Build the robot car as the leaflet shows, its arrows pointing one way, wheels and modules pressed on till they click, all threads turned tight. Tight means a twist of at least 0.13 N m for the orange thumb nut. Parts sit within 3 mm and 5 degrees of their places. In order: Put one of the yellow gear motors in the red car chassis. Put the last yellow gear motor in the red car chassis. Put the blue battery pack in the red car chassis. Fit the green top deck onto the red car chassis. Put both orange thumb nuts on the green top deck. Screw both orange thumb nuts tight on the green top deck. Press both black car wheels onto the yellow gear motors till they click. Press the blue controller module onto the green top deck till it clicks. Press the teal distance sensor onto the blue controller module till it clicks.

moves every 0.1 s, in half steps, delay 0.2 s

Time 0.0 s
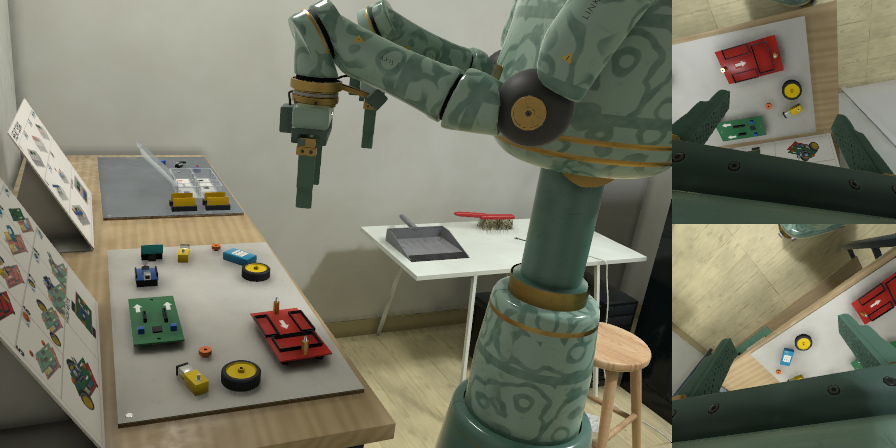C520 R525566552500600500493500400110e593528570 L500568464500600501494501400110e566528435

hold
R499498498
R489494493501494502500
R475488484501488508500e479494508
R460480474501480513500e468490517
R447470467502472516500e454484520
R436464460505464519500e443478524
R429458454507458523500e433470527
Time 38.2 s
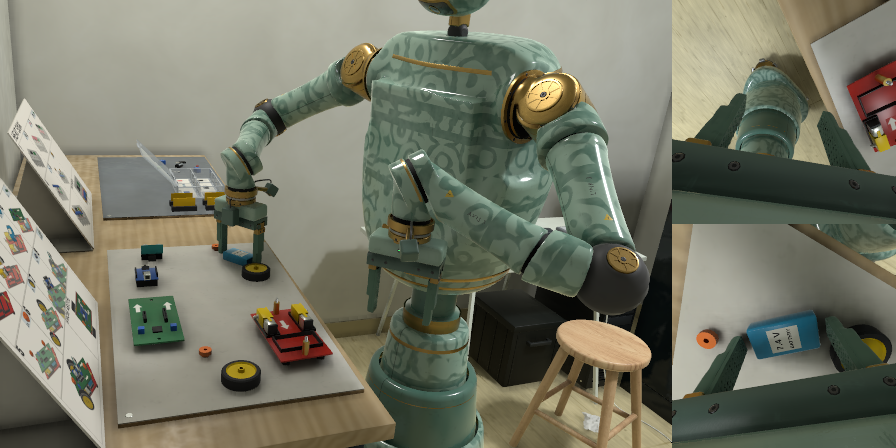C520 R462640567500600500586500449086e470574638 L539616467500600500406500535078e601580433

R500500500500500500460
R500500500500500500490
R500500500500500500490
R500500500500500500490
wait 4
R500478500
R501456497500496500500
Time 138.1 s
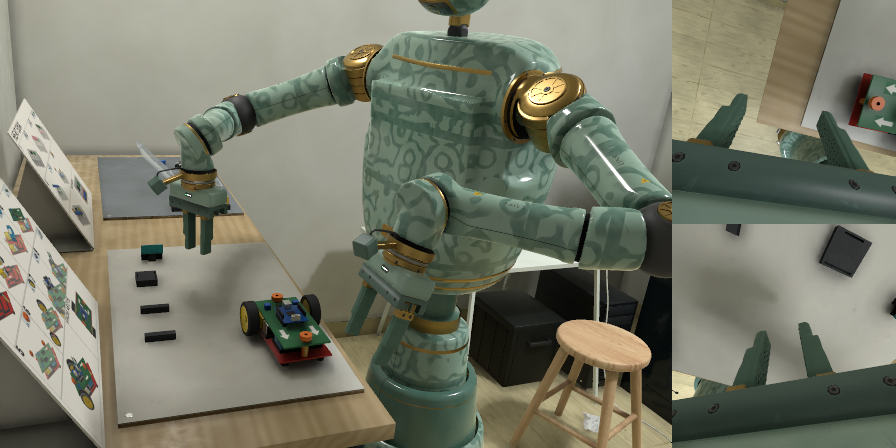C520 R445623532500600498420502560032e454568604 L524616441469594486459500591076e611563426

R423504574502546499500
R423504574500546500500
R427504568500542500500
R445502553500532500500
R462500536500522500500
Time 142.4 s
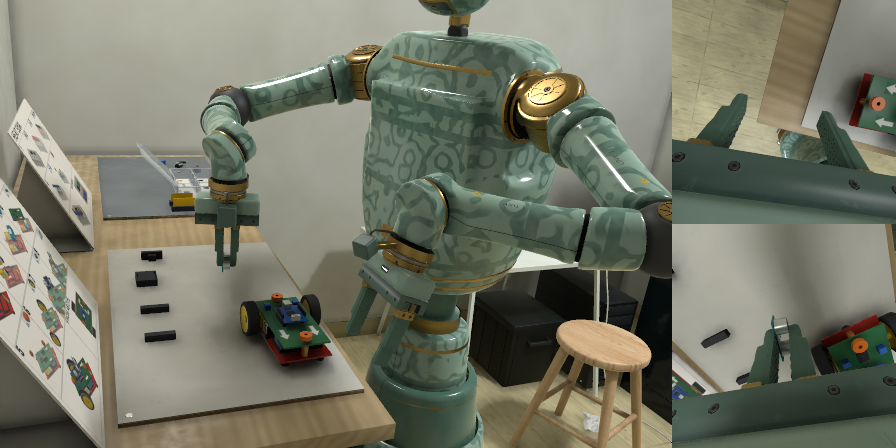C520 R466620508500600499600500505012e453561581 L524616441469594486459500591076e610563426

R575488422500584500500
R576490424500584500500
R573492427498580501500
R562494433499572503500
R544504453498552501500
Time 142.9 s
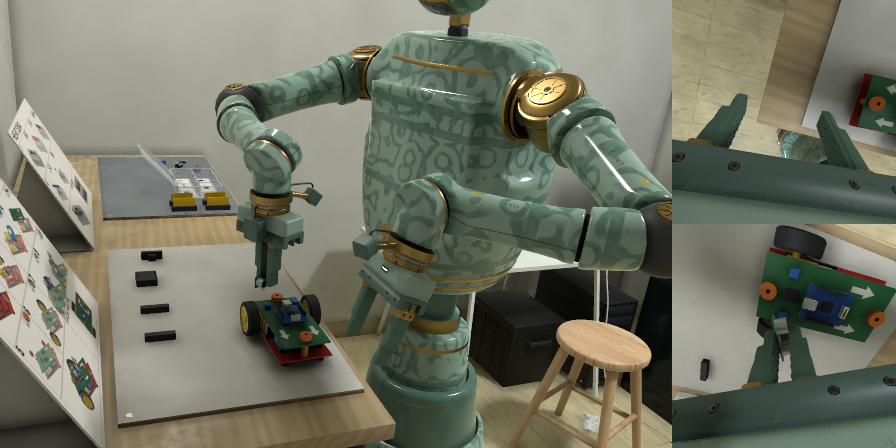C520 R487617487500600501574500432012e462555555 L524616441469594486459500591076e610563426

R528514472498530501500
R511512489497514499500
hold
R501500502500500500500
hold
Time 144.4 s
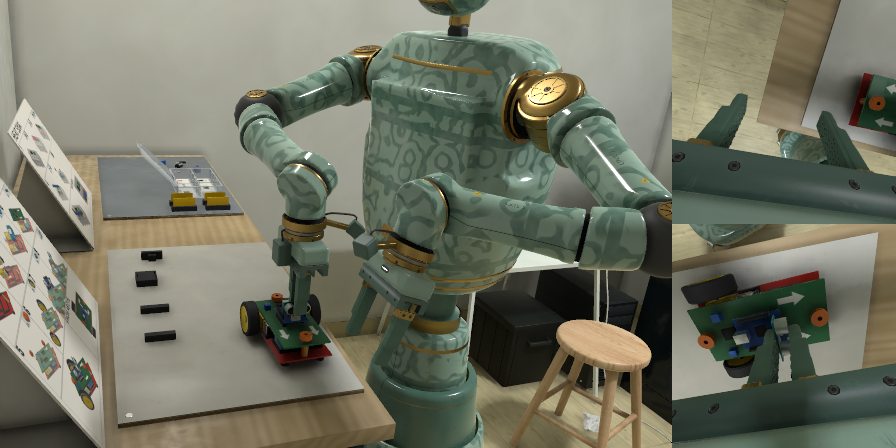C520 R500622476499600499542500409012e473556543 L524616441469594486459500591076e611563426

R500508500
R500508500
R500510500
R500514500
R498516501
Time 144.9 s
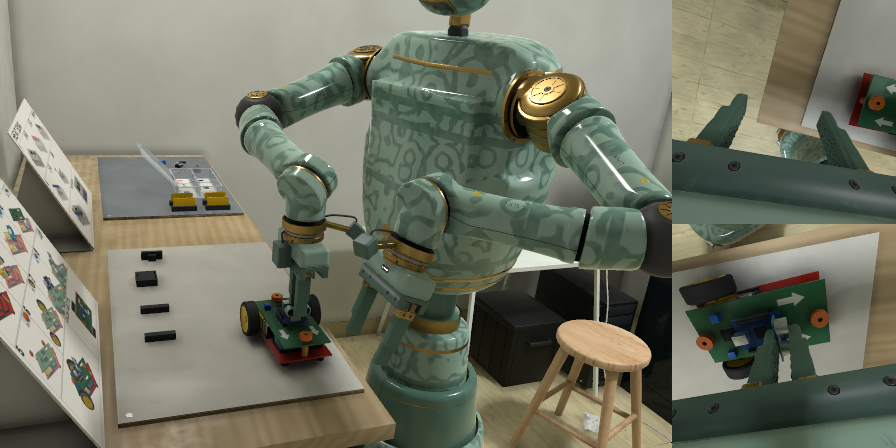C520 R500623476499600499542500409012e473557543 L524616441469594486459500591076e611563426

R498516501
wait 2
R498508501
R498502501500500500522
R498500501
hold
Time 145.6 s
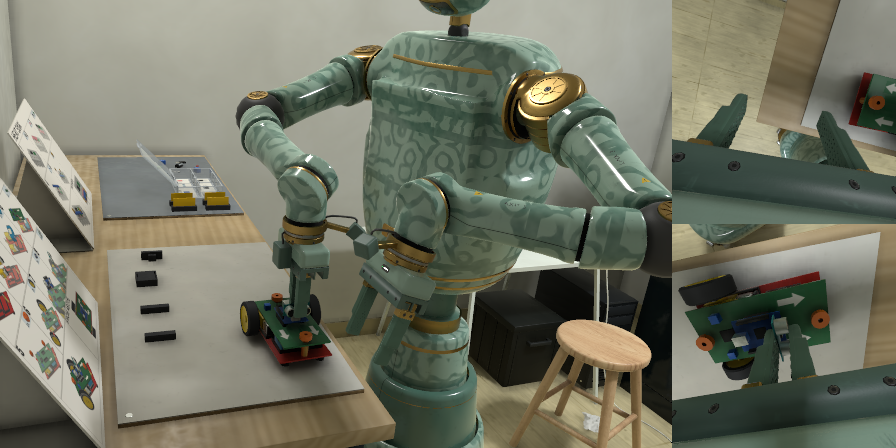C520 R500623476499600499542500409012e473557543 L524616441469594486459500591076e611563426

hold
hold
hold
R500482500
R499464503
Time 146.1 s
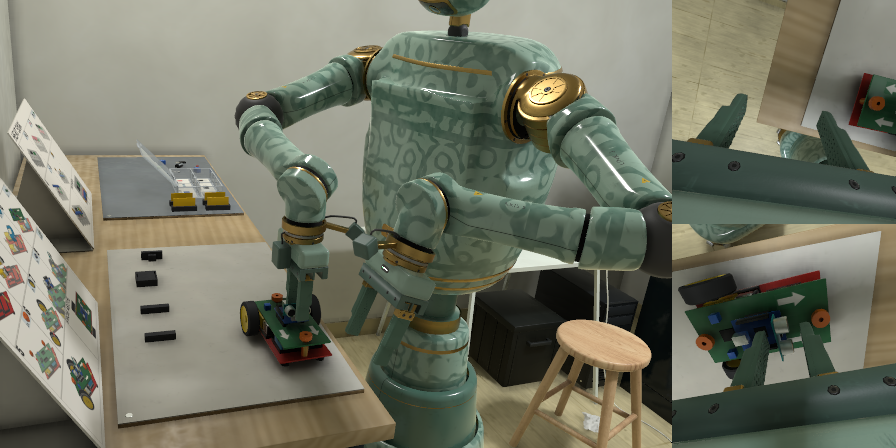C520 R500624476499600499542500409034e473557543 L524616441469594486459500591076e611563426

R488450519e477476517
R474446538
R461450555
R453462567
R452470570
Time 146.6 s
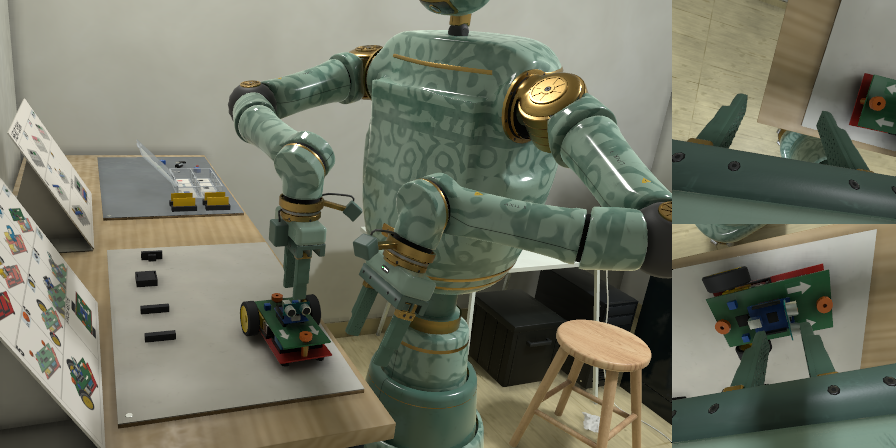C520 R497614479499600499542499409034e468552547 L524616440469594486459500591076e611562426

R457472566
R468478551
R477486535
R487492518
hold
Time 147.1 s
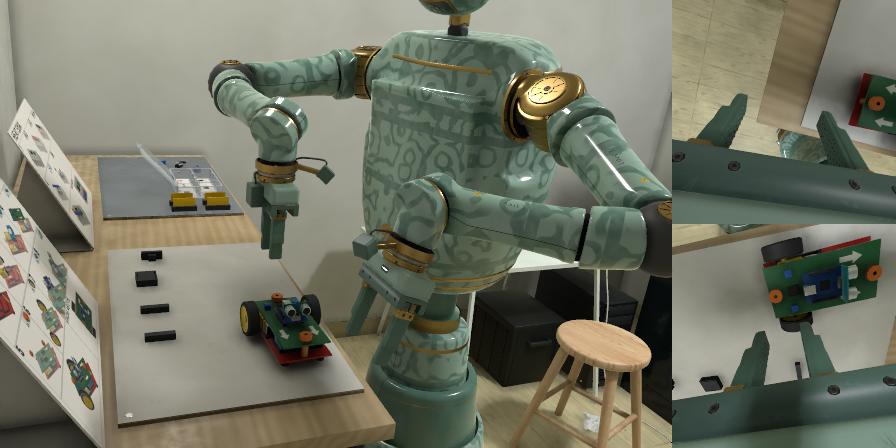C520 R485606496499600498542499409034e456545563 L524616441469594486459500591076e611562426

hold
hold
hold
hold
hold
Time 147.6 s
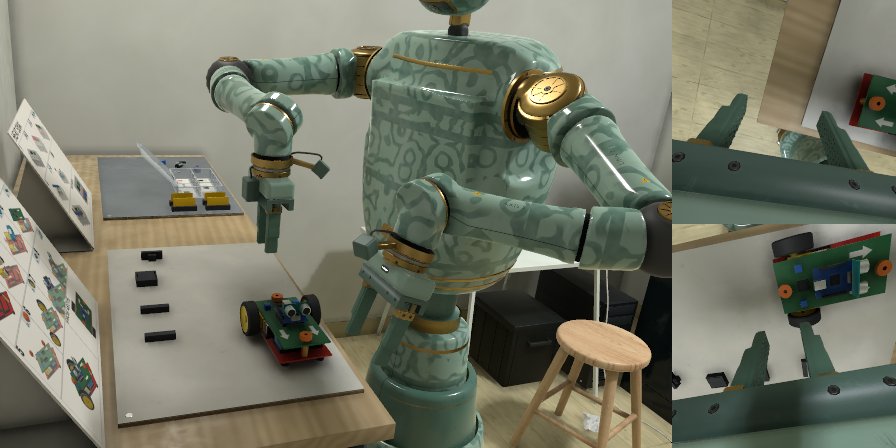C520 R484605498499600499542500409034e455544565 L524616441469594486459500591076e611563426

hold
hold
hold
hold
hold
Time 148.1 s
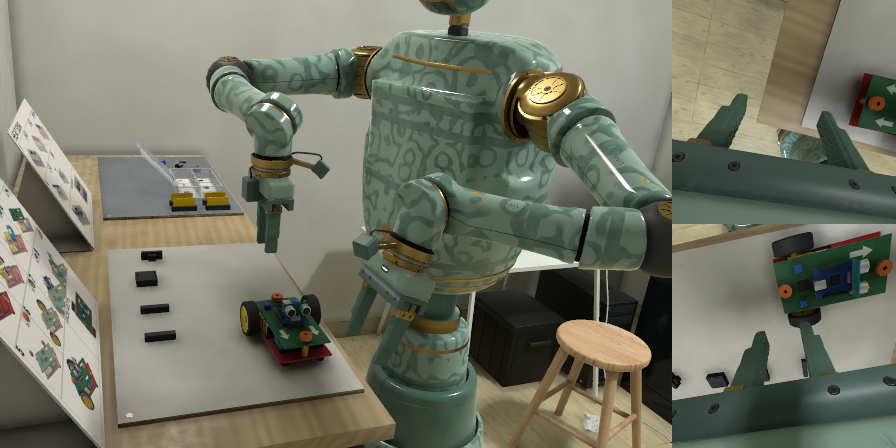C520 R484605498499600499542500409034e455544565 L524616441469594486459500591076e611563426

done
